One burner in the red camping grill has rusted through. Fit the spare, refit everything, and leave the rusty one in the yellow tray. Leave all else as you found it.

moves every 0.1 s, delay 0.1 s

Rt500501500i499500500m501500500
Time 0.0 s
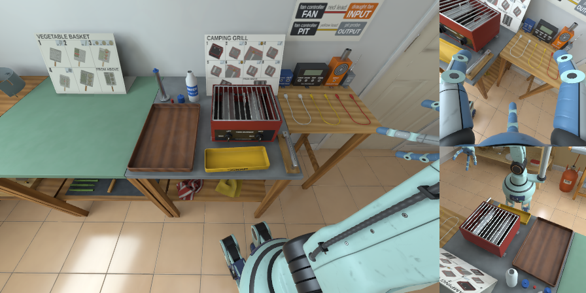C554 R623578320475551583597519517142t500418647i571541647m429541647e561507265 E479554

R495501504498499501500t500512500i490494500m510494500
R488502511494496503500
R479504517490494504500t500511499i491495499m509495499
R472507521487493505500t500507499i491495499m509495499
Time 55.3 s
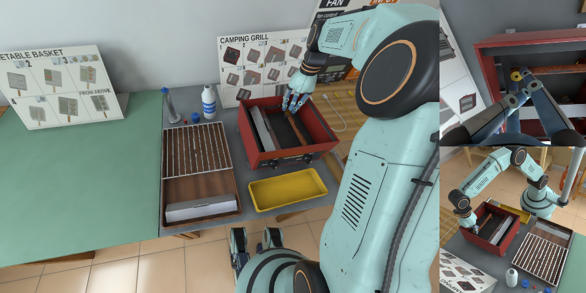C557 R574614374500600499464500407033t500534630i515511656m482511656e560527291 E500557

R500485500i498499499
R500491500i500503500
Ri500503500
hold
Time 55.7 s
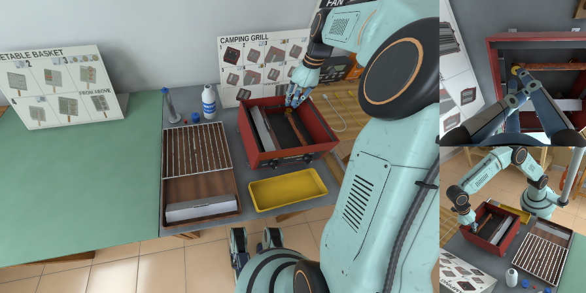C557 R574609374500600500465500406030t500534630i513512656m484509656e560527290 E500557

hold
hold
R502505499500523500500
R503508498501547500500
R503506497501556499500
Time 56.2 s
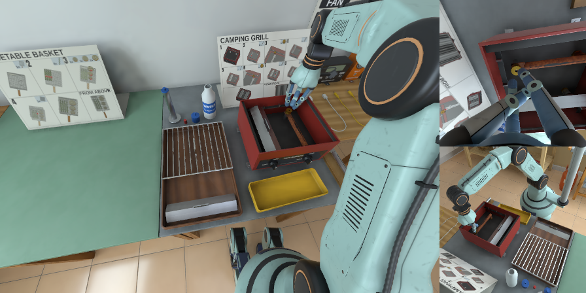C557 R575611374500600500435500424030t500534630i513512656m484509656e560527290 E500557

R502502496500556499500
R502502496500556500500
R501501496500556500500
R500500496500555500500
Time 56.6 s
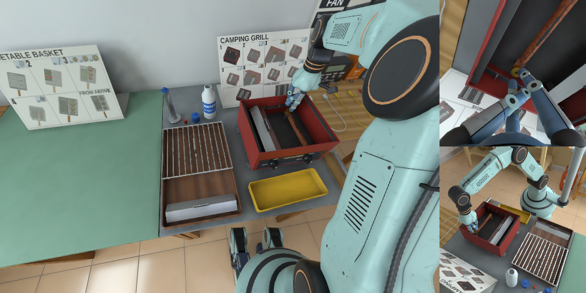C557 R576612372500600500400500497030t500534630i513512656m484509656e560526289 E500557

R499501495500556500500
R498501496500556500500
R498500497500555500500
R497501497500556500500
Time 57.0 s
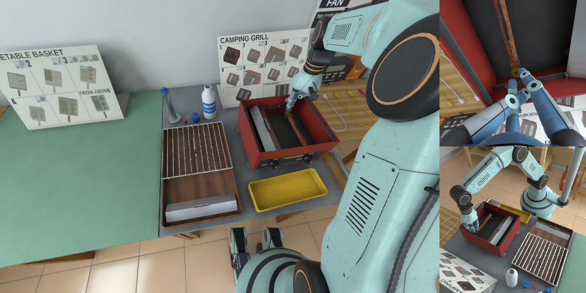C557 R575612370500600500431500573030t500534630i513512656m484509656e560524288 E500557

R496501497500556500500
R495501498500556500500
R495501500500556500500
R496501501500556500500
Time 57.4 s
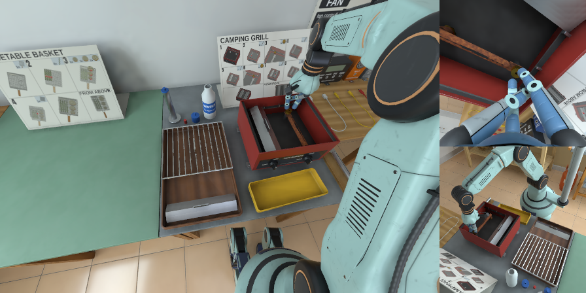C557 R573613370500600500508500600030t500534630i513512656m484509656e559524287 E500557

R497501502501557500500
R497501502501555500500
R497501503500555500500
R497501504500556500500
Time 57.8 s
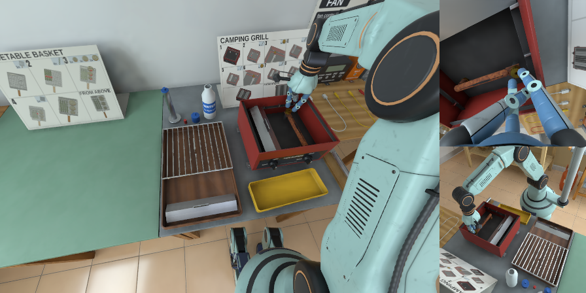C557 R572613371500600500579500561030t500534630i513512656m484509656e559524288 E500557

R498501504500557500500
R499501504500556500500
R500500504500555500500
R501500504500556499500
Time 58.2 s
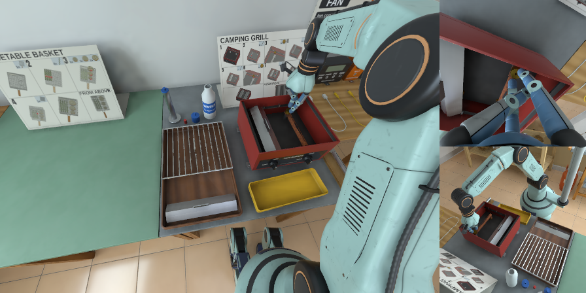C557 R571613372500600500598500482030t500534630i513512656m484509656e559526289 E500557

R502501504500556499500
R502501504501556500500
R503501503501557500500
R504501502500557500500
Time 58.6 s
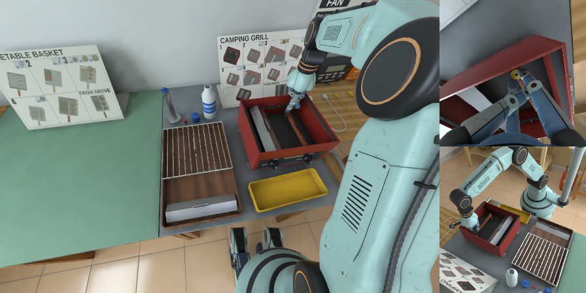C557 R572614374500600500551500414030t500534630i513512656m484509656e559527290 E500557

R504502501500552500500
R503505501500532499500
R501508500500507499500
R498507500500478500500
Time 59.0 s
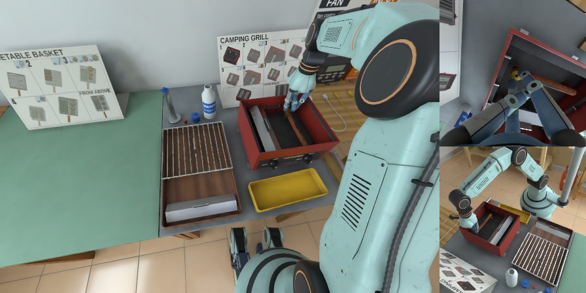C557 R573615374501600500506500400030t500534630i513512655m484508656e560528291 E500557

R496506499500456500500
R496506498499446500500m501501500
R496505498499442501500
R497505497500443501500m502503500
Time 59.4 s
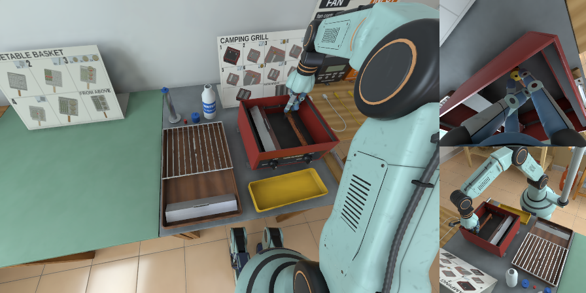C557 R572615374501600500571499429030t500534630i513514656m484505655e559527291 E500557

R497506496500443501500m502504500
R498506496499442500500i500497500m502505500
R499505496499442500500i500497499
R500505495499442501500m501506500
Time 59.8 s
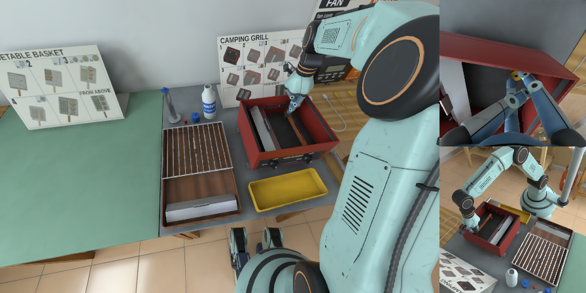C557 R571615372501600501600499505030t500534630i512514656m484505655e559526289 E500557

R502506495499442501500i501497499
R503505496499443501500i500497500m502506500
R503505497499443500500i501498500m502506501
R503505497499443500500m502505501
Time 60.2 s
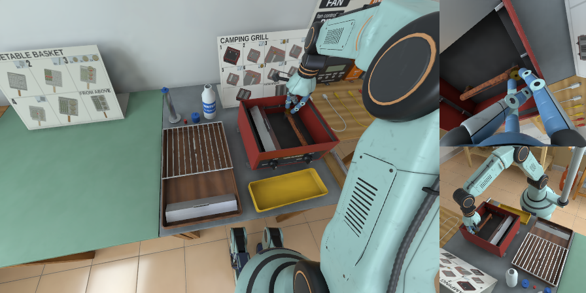C557 R572615370501600501562499578031t500534630i514513655m484508655e559525288 E500557

R504505498499443500500i498497499
R505505499499443500500m503504500
R505505500498442500500m502504500
R504505500498442500500m503502499
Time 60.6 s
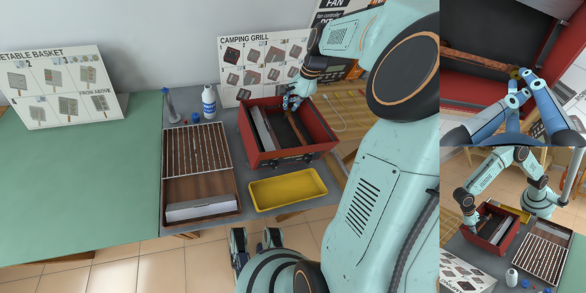C557 R574615370500600501484499599032t500534630i515513655m484510656e560524288 E500557

R504505501499442500500
R504505502499443500500i497497500
R503504503499444500500i496497500m504500499
R503504504499443499500
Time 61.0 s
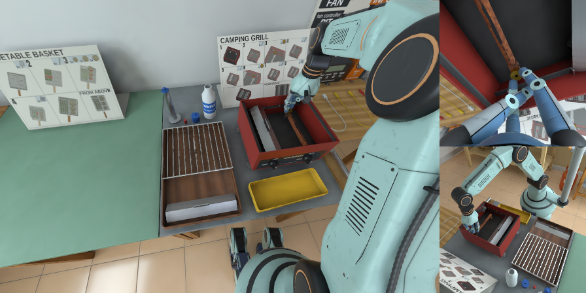C557 R575615371500600501416499554033t500534630i515513656m483511656e560525289 E500557

R502505505499442499500i496496499
R501505505499442499500i496496499m504499499
R500505505500444500500i495495499
R499505505500444500500i496496499m505498499
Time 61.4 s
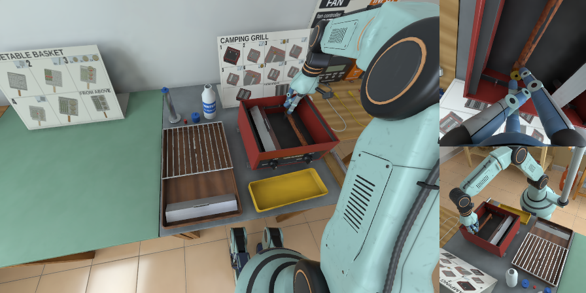C557 R575615373500600500404500473033t500534630i515514656m483510656e561527291 E500557

R499505504500443500500i497497499
R498505504500442500500i496496499
R497503504501446500500i497496499m506498499
R498495503501466500500i498496499m507498499
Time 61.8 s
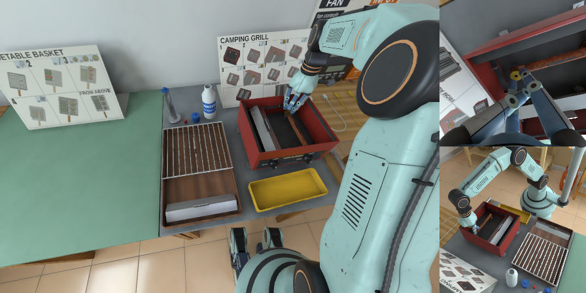C557 R574615374500600500454500411033t500534630i514514656m483509656e560528291 E500557

R499487501i495494498
R500485500i500499500m504498499
R500488500i504503501m496501500
R500494500i504504501m496500501
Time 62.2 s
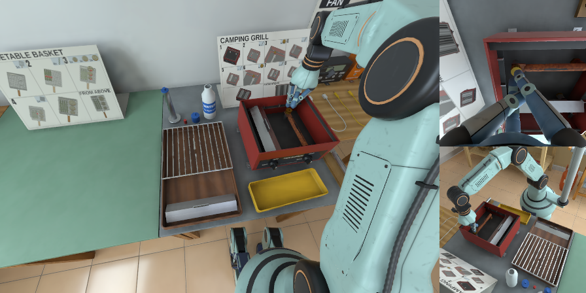C557 R574610374500600500464500407023t500534630i509508655m490506655e560526290 E500557

Ri504504501
hold
Rm496502501
R500501500500503499500
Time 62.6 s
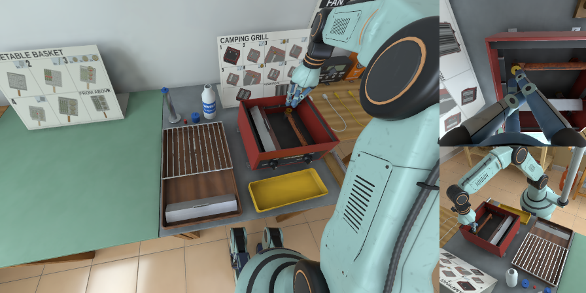C557 R574609374500600500464500407027t500534630i509510655m485508656e560526290 E500557

R501505499500523499500
R503509498500544500500m498501500
R504507497500554500500
R503504497500555500500m499501500
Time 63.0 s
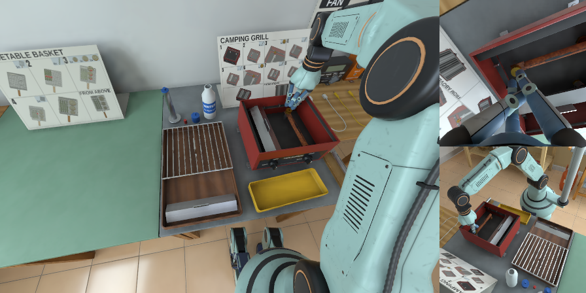C557 R575612373500600500421500439027t500534630i509510655m485508656e560526290 E500557

R501502496500556500500m498501500
R501502496500556500500m497502501
R500502496500555500500
R499503495500556500500m497502501
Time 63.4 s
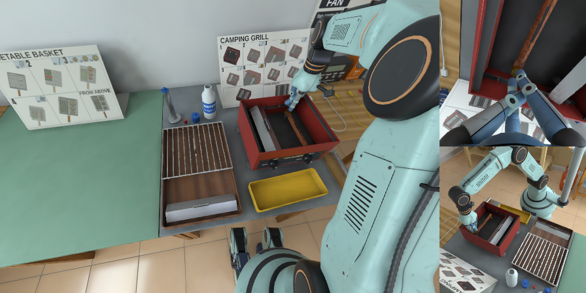C557 R576613372500600500402500518026t500534630i509510655m486507656e560526289 E500557

R498502496500556500500m497502500
R498502497500553500500m497502500
R498506498500532500500m499501500
R499509499500508500500m501500500
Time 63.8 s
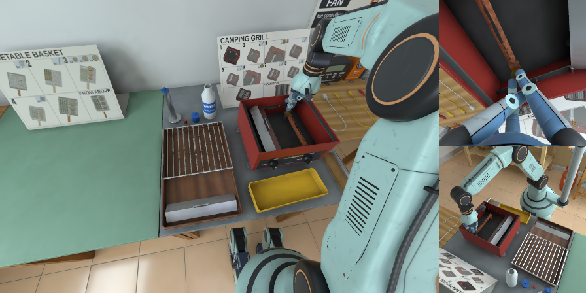C557 R575614370500600500436500577028t500534630i509510655m483509656e560525288 E500557

R501507501500478500500i503502501
R503505503500456500500m502499499
R503505504499446500500i505502501
R502505505499444499500i506501501
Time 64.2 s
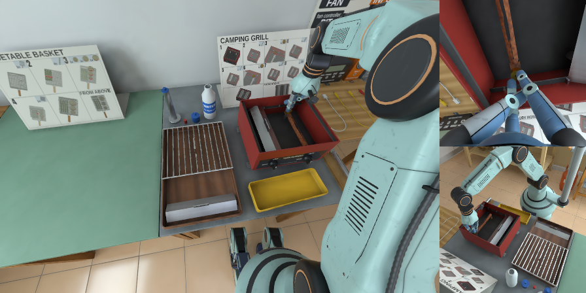C557 R575615371500600501406499535028t500534630i508513655m484507655e560526289 E500557

R501505504500442499500m502501500
R500505504500443500500i508500501m503501500
R499505505499443500500i509499501
R499505505500443499500i510499501m502502500
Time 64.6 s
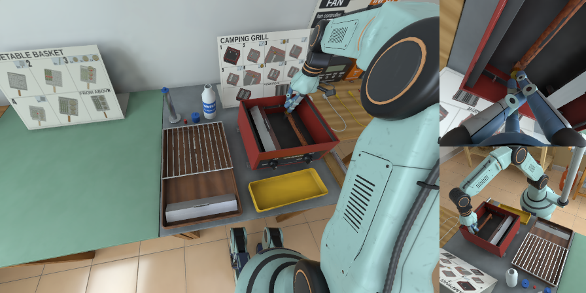C557 R575615373500600500412500453027t500534630i508513655m485507655e561527291 E500557

R498505503500444499500i510499501
R497503502500447500500i511499500
R499495502500466500500i512499500
R500487501i512500500m501502500
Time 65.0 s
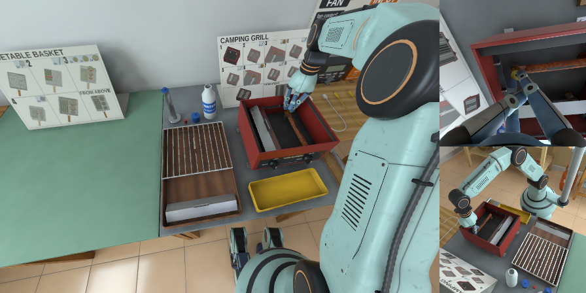C557 R574614374500600500462500408029t500534630i513510655m485509655e560527291 E500557

R500485500i507502500
R500488500500499500500i499503501m499499500
R500494500i498503501
hold
